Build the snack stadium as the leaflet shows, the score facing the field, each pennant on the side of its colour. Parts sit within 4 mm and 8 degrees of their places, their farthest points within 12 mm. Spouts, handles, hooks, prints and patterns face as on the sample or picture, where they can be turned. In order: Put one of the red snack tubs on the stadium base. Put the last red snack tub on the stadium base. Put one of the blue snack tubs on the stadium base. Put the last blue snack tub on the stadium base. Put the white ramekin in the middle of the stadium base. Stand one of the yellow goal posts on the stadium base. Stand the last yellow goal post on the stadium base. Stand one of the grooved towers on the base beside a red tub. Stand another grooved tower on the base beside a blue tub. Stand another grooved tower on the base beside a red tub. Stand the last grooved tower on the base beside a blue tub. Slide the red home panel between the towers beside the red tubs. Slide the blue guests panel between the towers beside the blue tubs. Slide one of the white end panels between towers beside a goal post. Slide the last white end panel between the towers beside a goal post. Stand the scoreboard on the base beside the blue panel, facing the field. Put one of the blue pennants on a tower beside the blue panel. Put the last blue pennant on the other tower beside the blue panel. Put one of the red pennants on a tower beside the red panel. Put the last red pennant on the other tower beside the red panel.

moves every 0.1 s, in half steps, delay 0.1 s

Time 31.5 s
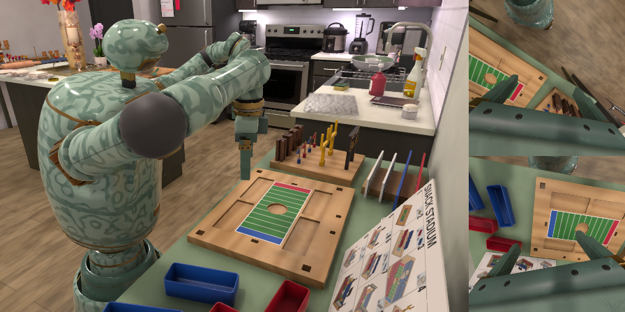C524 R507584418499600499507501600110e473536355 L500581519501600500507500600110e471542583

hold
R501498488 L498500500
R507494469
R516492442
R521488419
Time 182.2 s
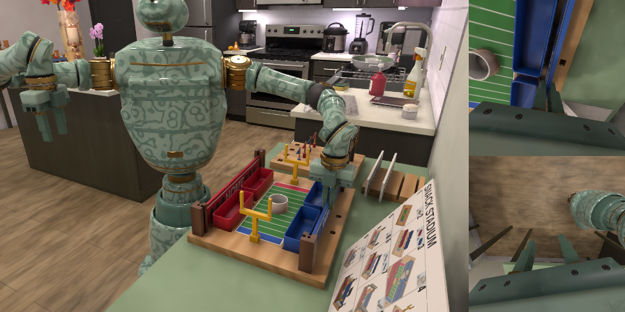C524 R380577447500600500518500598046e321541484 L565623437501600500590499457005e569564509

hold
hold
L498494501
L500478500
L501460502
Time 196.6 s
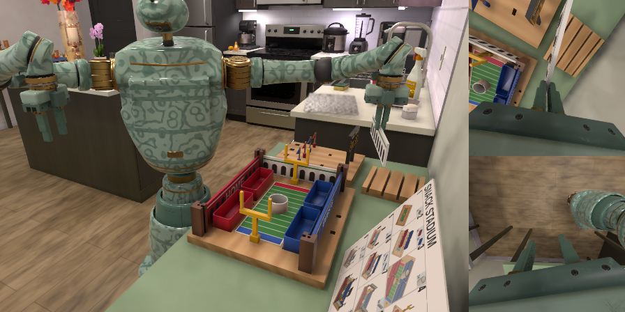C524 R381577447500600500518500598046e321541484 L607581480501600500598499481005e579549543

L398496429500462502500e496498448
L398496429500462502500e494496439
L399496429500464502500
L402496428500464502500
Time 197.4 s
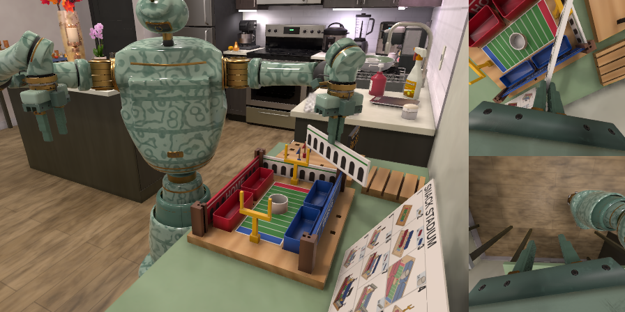C524 R381577447500600500518500598046e321541484 L564580448500600500593500537005e573547516

L403496430500462500500
L403496430498464500500
L401494430498464501500
L401494430498462501500
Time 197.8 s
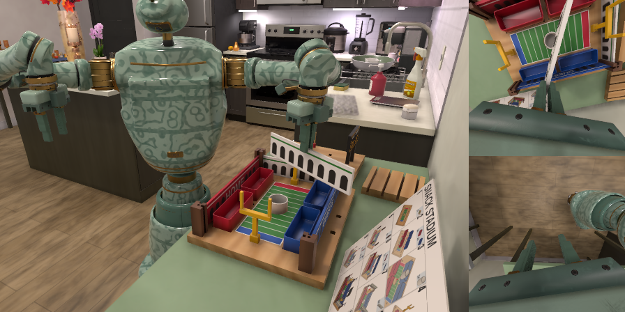C524 R381577447500600500518500598046e321541484 L543579433501600501579499561005e563543498

L404496428498462500500
L405500431498464500500
L411508434498466500500
L426524446498472500500
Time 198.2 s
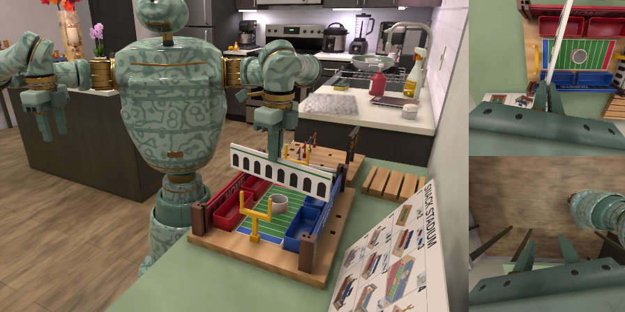C524 R380577447500600500518500598046e321541484 L522579417500600501559499581005e547539483

L447540463498478501500
L467554476498486501500
L483560486500492502500
L493554494
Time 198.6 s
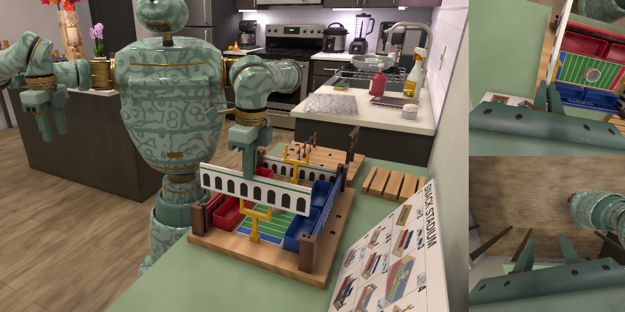C524 R380577447500600500518500598046e321541484 L509586408500600500544500590005e534542475

L498542500498500500500
L501522502
hold
L500498500
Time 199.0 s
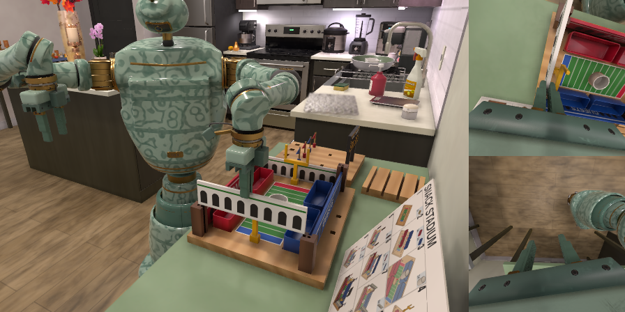C524 R380577447500600500518500598046e321541484 L508596407500600500543500590005e534547474

hold
hold
L505502505
L508506508
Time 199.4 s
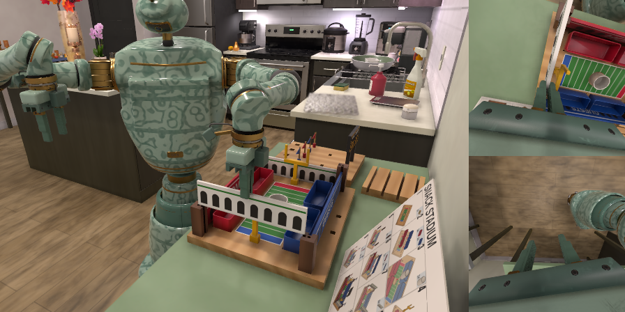C524 R380577447500600500518500598046e321541484 L508596407500600500543500590005e534547474

L507510506
L501510502
L498508501
L500510502
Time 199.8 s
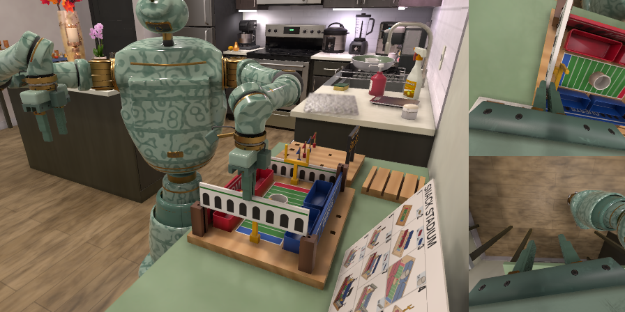C524 R381577447500600500518500598046e321541484 L509598408500600500543500590005e536548475

L500522502
L500532500500500502500
L500540500
L501546502
